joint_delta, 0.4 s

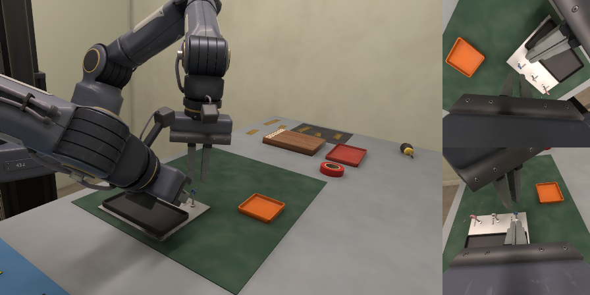R joints 10 73 44 63 -13 57 -84, 572 78 848, -16 75 -64, 98 20 0, 0. L joints 9 51 33 79 132 -69 -2, 553 134 866, 0 -1 -100, -64 -77 0, 13. Torso joints 459. Camera 958 -243 1125, -64 69 -34, 71 70 9

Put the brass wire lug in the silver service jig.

R485467465517472501527501 L511461514500517469480536
